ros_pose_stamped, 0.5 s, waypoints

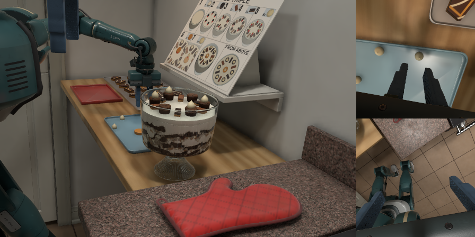R 280 -281 394, 0 1 -100, 0 -100 -1, 110. L 420 402 64, -1 2 -100, 97 25 0, 27. Camera 390 -877 487, 12 93 -35, 99 -10 7
right_pose: {position: {x: 0.2799, y: -0.2809, z: 0.3944}, orientation: {x: -1.000, y: 0.000, z: 0.000, w: 0.004}}
right_gripper: {position: 0.1100}
left_pose: {position: {x: 0.4202, y: 0.4021, z: 0.0644}, orientation: {x: -0.614, y: -0.789, z: -0.004, w: 0.009}}
left_gripper: {position: 0.0271}

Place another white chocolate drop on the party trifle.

left_pose: {position: {x: 0.4214, y: 0.4146, z: 0.0480}, orientation: {x: -0.572, y: -0.820, z: 0.000, w: -0.001}}
